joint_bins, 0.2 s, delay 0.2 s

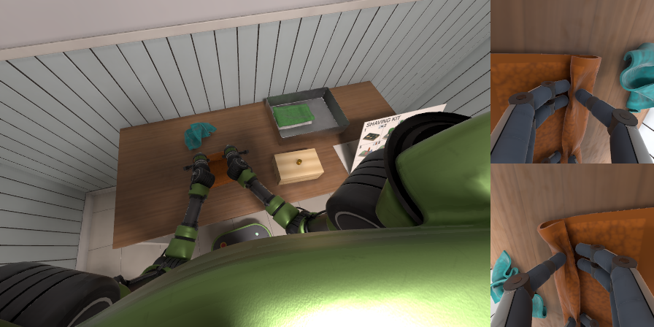R joints -25 -7 93 -49 -32 -125, 544 -79 27, 44 0 -90, -90 0 -44, 13, tips 0 -17 146, 12 13 147, -12 14 147. L joints -27 -6 92 -50 -33 -123, 547 69 27, 44 0 -90, 90 0 44, 8, tips 0 13 145, 12 -12 146, -12 -12 146. Torso joints 741. Base. Camera 91 -19 875, 41 -13 -90, -31 -95 0

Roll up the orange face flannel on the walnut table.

131 133 128 149 115 107 34 128 128 128 128 128 128 128 128 128 131 133 128 146 114 112 30 128 128 128 128 128 128 128 128 128 128 128 128 128
